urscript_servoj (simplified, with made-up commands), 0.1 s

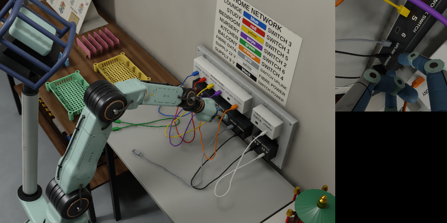R joints -4 10 102 -27 15 31, 619 19 187, 68 -6 -73, 73 -3 68, 31, tips 0 28 102, 19 10 146, -18 10 147. Torso joints 114. Base. Camera -269 -919 1465, 40 59 -70, 83 -56 1
servoj([-0.0772, 0.1697, 1.7765, -0.4796, 0.2693, 0.5345])
rq_move(200)
set_thumb([0.000, 0.028, 0.102])
set_index([0.019, 0.010, 0.146])
set_middle([-0.018, 0.010, 0.147])
set_torso([0.114])
set_base([0.000, 0.000, 0.0000])

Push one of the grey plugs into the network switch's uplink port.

servoj([-0.0851, 0.0450, 1.8206, -0.2941, 0.3440, 0.3157])
rq_move(199)
set_middle([-0.019, 0.010, 0.146])
